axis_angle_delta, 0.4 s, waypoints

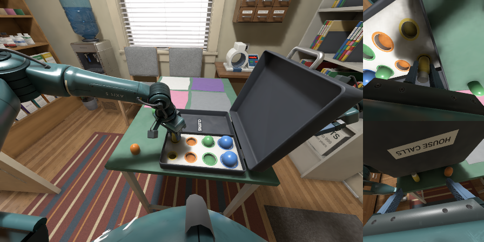R 479 -358 138, 1 77 -63, 100 -1 0, 110. L 460 68 48, 21 -15 -97, 58 82 -1, 27. Base. Head 6 40. Camera 114 8 421, 76 7 -65, 10 -100 0

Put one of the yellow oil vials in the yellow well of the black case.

left position: 0.0 0.0 -0.9; gripper: 2.5
base: 0.0 0.0 0.0
